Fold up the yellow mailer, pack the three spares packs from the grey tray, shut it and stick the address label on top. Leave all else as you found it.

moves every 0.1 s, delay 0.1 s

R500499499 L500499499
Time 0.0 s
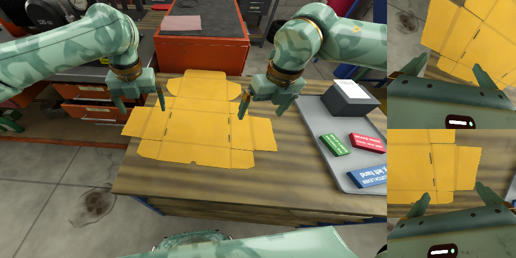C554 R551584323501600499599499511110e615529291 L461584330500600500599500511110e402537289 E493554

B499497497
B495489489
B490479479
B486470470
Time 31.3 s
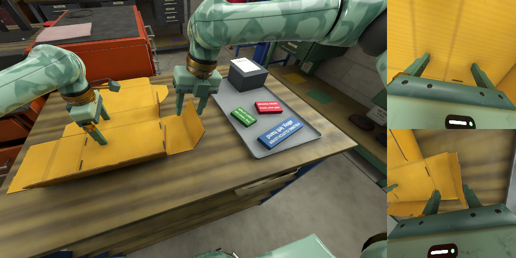C550 R496576329478597494594523527055e578515315 L427593327500600500527500404100e390544266 E484550

R482487501501500496515 L499513499
R471488499502500493500 L498503497
R459494496503500492500 L496490493500499500460
R452500493503500492500 L493473485500498500460
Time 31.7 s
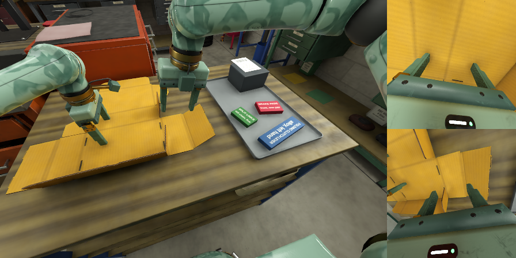C550 R487571328482598494594519527070e567511315 L427592326500600500527500404100e389543265 E484550

R452504491503500492500 L493461475501497500460
R462516492502500493500 L494466464500495500460
R472528494502500495500 L495473455499494500460
R483535495502500496500e473515497 L495478450499493500473
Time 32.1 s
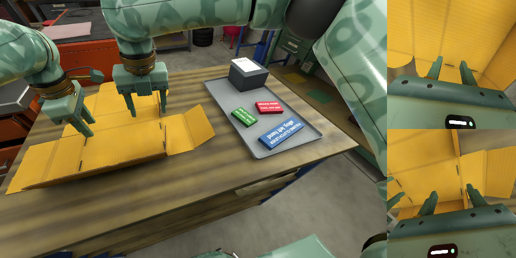C550 R468573325495600498596506528070e542509313 L425579316500600501532501405027e383534258 E484550

R491536495502500497500e481516499 L496480449499492500500
R496531496e489515501 L498486447499492500500
R498525498500500499500 L499492447499491500500
R499520499 L499496445499490500500
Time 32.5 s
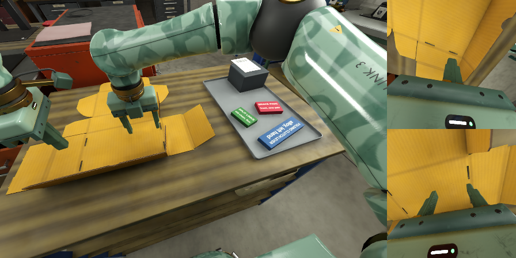C550 R463588323500600500596500528070e533516312 L423572295499600501542502409000e374528243 E484550

R499516499 L498500446499491499500
R500514499 L498509455499491499500
R500512500 L498518466498491500500
R500513500 L496528482498493500500
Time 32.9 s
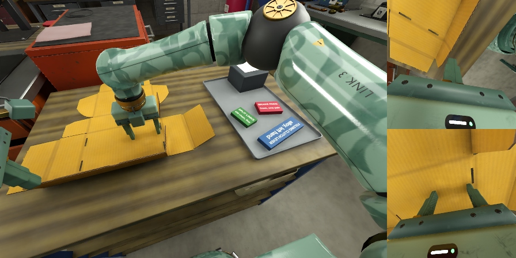C550 R462595323500600500596500528070e531520313 L422572273500600502554502416000e368527226 E484550

L495533495499494500500
L493533502499494500500
R501513500 L492529506500493500500
L489517512500492500500
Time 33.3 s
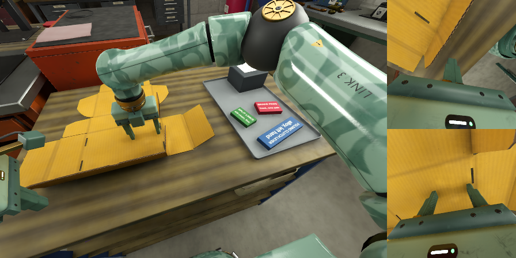C550 R462595323500600500596500528070e531520313 L420586269499600500563500422000e366534222 E484550

L485506518500490500500
L483501522500488500500
L483500525500486500500
L485500529500484500500
